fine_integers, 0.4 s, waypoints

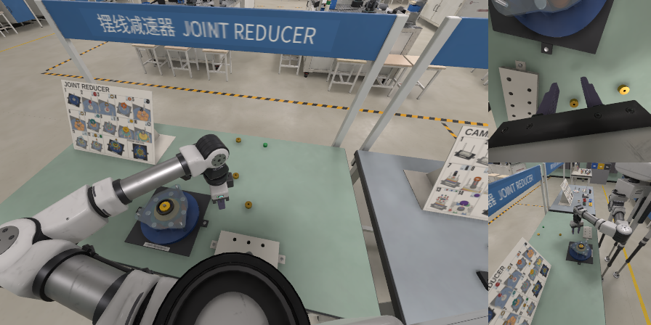R 572 19 877, 0 1 -100, 100 9 0, 43. Base. Head -9 49. Camera 248 -11 1420, 65 -10 -75, -15 -99 0
57214,1867,87688,-21138,-23176,-44,4258,0,0,0,-1487,8494

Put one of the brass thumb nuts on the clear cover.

57017,-6192,85188,-14603,-27853,-22,4258,-5,51,-2,-1494,8494
